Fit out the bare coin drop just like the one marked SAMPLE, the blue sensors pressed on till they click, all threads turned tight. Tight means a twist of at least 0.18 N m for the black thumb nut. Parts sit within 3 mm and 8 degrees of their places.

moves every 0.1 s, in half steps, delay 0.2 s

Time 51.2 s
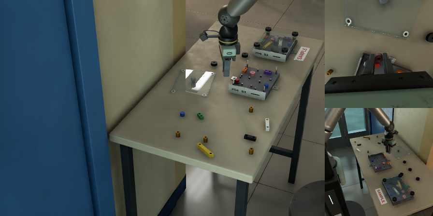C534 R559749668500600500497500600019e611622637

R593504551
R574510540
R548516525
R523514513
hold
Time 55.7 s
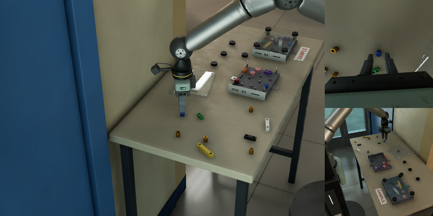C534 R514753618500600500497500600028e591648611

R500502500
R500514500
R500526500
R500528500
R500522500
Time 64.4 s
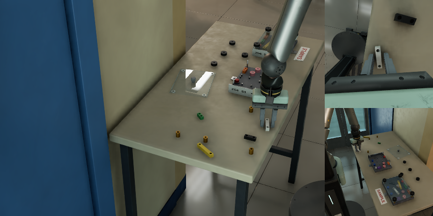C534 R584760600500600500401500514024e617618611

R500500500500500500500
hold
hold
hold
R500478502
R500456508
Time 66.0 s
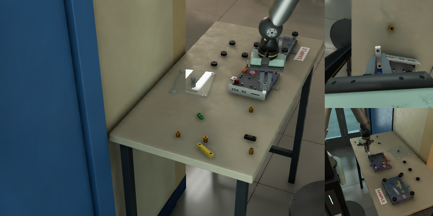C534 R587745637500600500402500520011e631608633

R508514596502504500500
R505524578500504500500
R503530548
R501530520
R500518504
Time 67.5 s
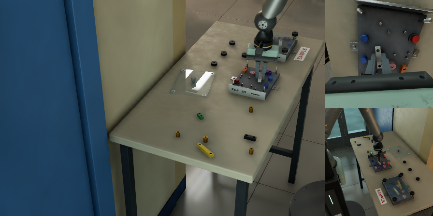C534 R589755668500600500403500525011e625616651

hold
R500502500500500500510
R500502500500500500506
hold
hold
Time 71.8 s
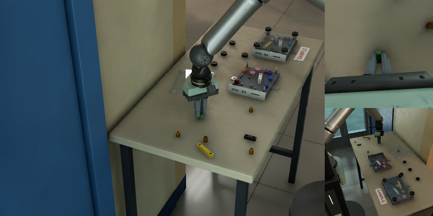C534 R529758614500600500409500460011e595639628

R553456577500532500500
R563486590500538498500
R568500596500542498500
R570498598500542500500
R568498596500540500500
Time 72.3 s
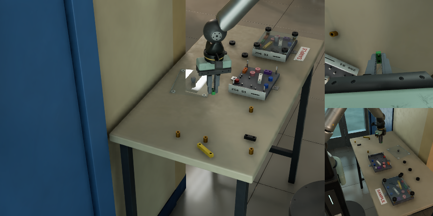C534 R543745634500600500401500487011e608625634

R568500596500540498500
R568502598500542498500
R568502594500540500500
R561512585500536500500
R548524569500530500500
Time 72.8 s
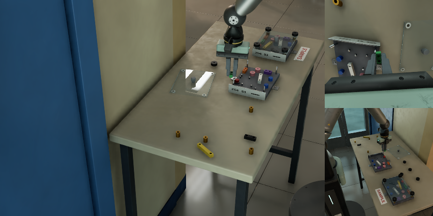C534 R562745661500600500404500527011e618618644

R529532542500518500500
R513530519
R504518506502502500500
hold
hold
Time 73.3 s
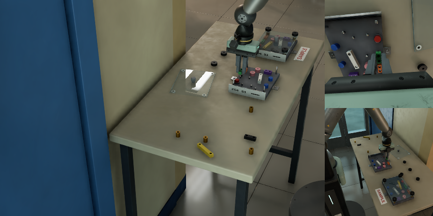C534 R571751674500600500410500544011e620619651

hold
R500510500
R500518500
R500520500
R500516500
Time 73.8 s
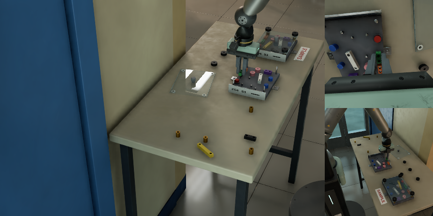C534 R572754674499600500411499545011e619620651

R500510500
hold
hold
R500502500500500498510
R500502500500500498506
hold
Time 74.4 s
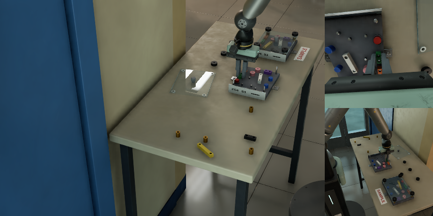C534 R572756674499600500411499545011e617622652

hold
R500486498
R498466496
R491450477500494502500
R477446443500484500500
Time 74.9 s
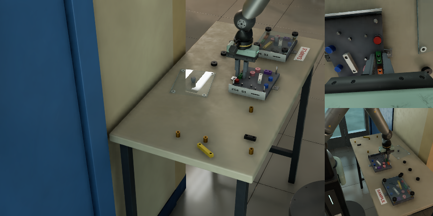C534 R572756674500600500411500545017e617622652

R467458414500474500507
R460482396500470500500
R457496390500470500500
R455500390500470500500
R457500390498468500500
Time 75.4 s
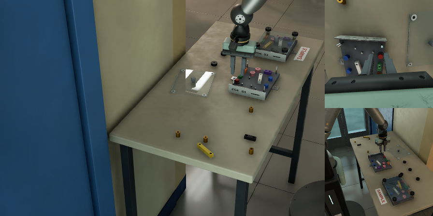C534 R565744656500600500404500529024e621616641

R457500390498468500500
R457502388500468500500
R457500388500468500500
R455500388500468500500
R457500390500468500500
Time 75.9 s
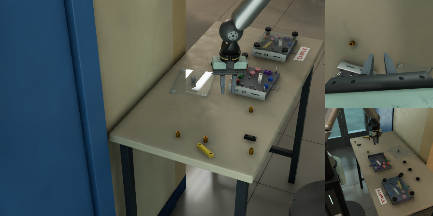C534 R552744625500600500400500498024e614619629

R457500390500470500500
R458500392500470500500
R457502390498468500500
R457502390498468502500
R460512398500472502500
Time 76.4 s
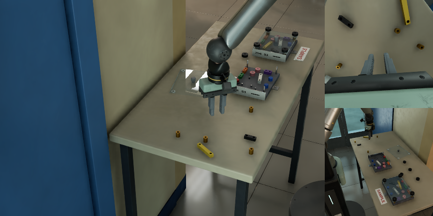C534 R540744594500600501405501468024e605627617

R467528414500476500500
R477538441500484500500
R488538473500492502500
R496528492
R498512500498500500500
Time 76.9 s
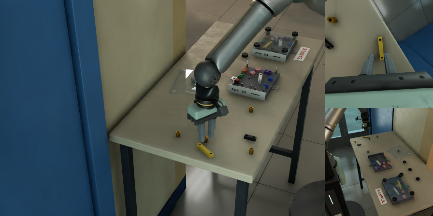C534 R531749570501600500415501447024e596641605

hold
hold
hold
R502514500
R502528500
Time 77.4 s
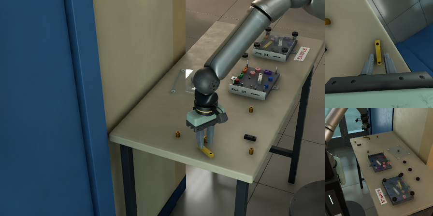C534 R530753568500600500417500445024e595643604

R500532500
R500524500
R500514500
R500504500
hold
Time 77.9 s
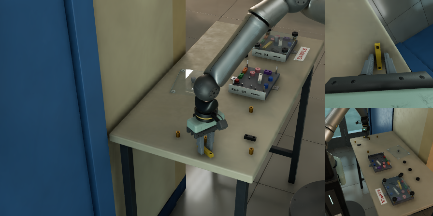C534 R530760568500600500417500445024e593646604

R500500500500500500476
R500500500
hold
hold
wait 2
R500474502
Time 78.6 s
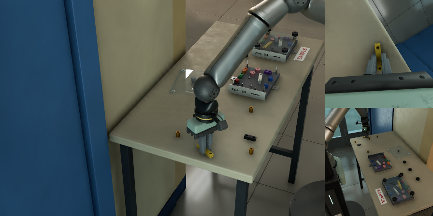C534 R530760568500600500417500445011e593647603

R505448510500502500500
R518436537500514500500
R532438568500526500500
R544458594500534500500
R549486609500538498500
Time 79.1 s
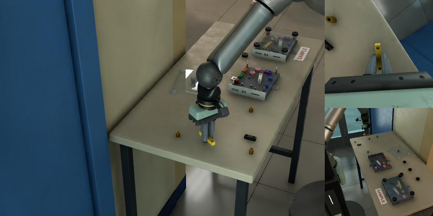C534 R532751571500600500414500449011e597639606

R551500613500540498500
R551500613502542500500
R553500611502542500500
R551500613500540498500
R551500615500540498500
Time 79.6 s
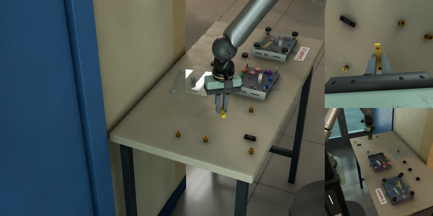C534 R545745601499600500401499484011e608624619

R553500613500542500500
R553500613500540500500
R551500613500540500500
R551500613500542498500
R551500611500540498500
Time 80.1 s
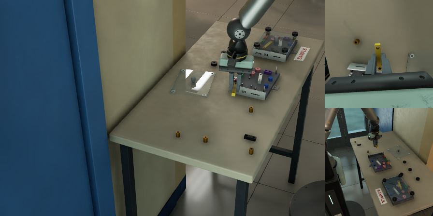C534 R560745633499600500403499523011e617616631

R546512601500536500500
R539522586502532500500
R525530553502520500500
R511532523500508500500
R502520508
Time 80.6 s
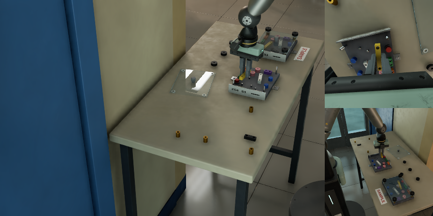C534 R573748662500600500418500557011e622615643

R500506500
hold
hold
R500510500
R500518500
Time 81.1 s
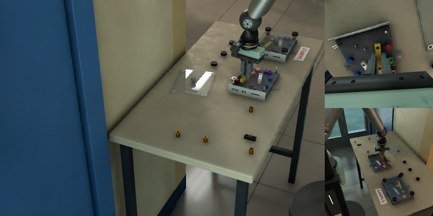C534 R575752665500600500420500560011e620617645

R500520500
R500516500
R500510500
hold
hold
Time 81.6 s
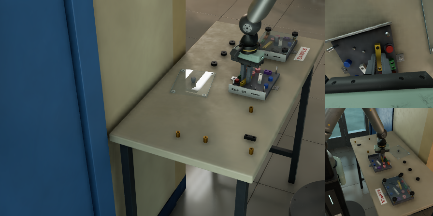C534 R575756665500600500420500560011e617620646

R500500500500500500510
R500500500500500500506
hold
hold
R500488498500502500500
R500464492500504500500
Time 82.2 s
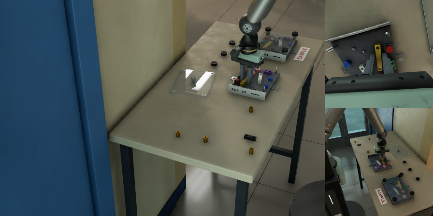C534 R575756665500600500420500560017e617620646

R496452466500516500507
R494458424500536500500
R490474392500552500500
R491490378500558500500
R489498374500560498500
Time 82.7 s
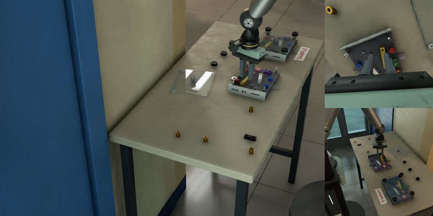C534 R574748656500600500430500571024e622614638

R489500374500562498500
R491500374500562500500
R491500376500560500500
R489500376500560500500
R489500376500560500500
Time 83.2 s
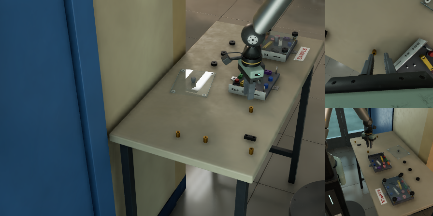C534 R571746625500600500475500597024e622613614

R491506382498558500500
R490518394498552502500
R493528420500538500500
R498532458500520500500
R499526486498508500500
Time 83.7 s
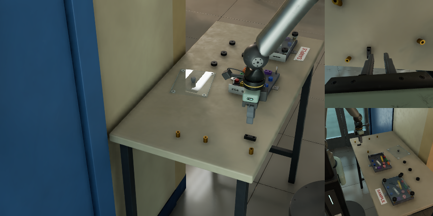C534 R568748588500600500535500594024e624618592

R500512496
hold
hold
R498514502
R498528502
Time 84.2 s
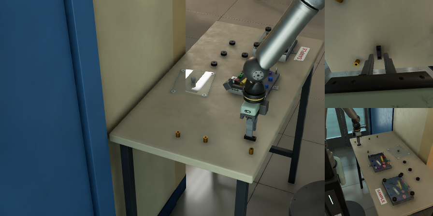C534 R568753582500600500544500590024e621622587

R498530502
R500524500
R500514500
R500504500
hold
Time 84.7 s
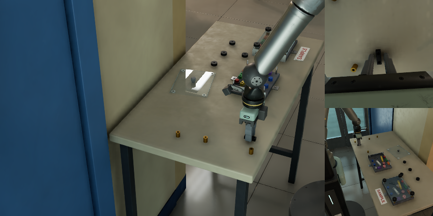C534 R568759583500600500544500590024e618626586

R502500500500500500476
hold
hold
hold
hold
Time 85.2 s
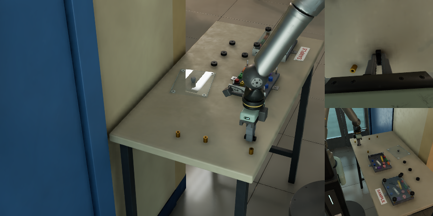C534 R568760583500600500544500590011e617626586

hold
R498476502
R500452508500502500500
R508436534500510500500
R512432563502516500500
R515456591500522500500
R518486609500528500500
